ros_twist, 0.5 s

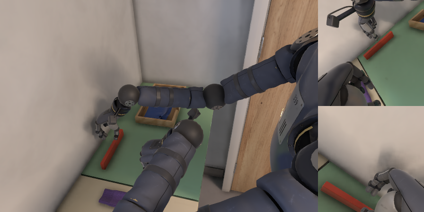R 676 -13 841, 0 -1 -100, 99 17 0, 30, tips 15 24 124, 24 69 125, 7 69 126, -10 40 66, -21 40 59. L 424 68 882, 0 -9 -100, -100 1 0, 13, tips 15 -27 125, 15 -67 125, 6 -43 74, -10 -40 66, -22 -39 59. Base. Camera 196 466 1444, 38 -71 -59, -90 -43 -6

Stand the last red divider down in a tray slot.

right_twist: {linear: {x: -0.002, y: 0.001, z: -0.019}, angular: {x: 0.00, y: 0.00, z: 0.02}}
right_gripper: {position: 0.030}
right_thumb: {thumb_x: 0.000, thumb_y: 0.000, thumb_z: 0.000}
right_index: {index_x: 0.000, index_y: 0.000, index_z: 0.000}
right_middle: {middle_x: 0.000, middle_y: 0.000, middle_z: 0.000}
right_ring: {ring_x: 0.000, ring_y: 0.000, ring_z: 0.000}
right_little: {little_x: 0.000, little_y: 0.000, little_z: 0.000}
left_twist: {linear: {x: 0.000, y: 0.000, z: 0.000}, angular: {x: 0.00, y: 0.00, z: 0.00}}
left_gripper: {position: 0.013}
left_thumb: {thumb_x: 0.000, thumb_y: 0.000, thumb_z: 0.000}
left_index: {index_x: 0.000, index_y: 0.000, index_z: 0.000}
left_middle: {middle_x: 0.000, middle_y: 0.000, middle_z: 0.000}
left_ring: {ring_x: 0.000, ring_y: 0.000, ring_z: 0.000}
left_little: {little_x: 0.000, little_y: 0.000, little_z: 0.000}
cmd_vel: {linear: {x: 0.000, y: 0.000}, angular: {z: 0.000}}
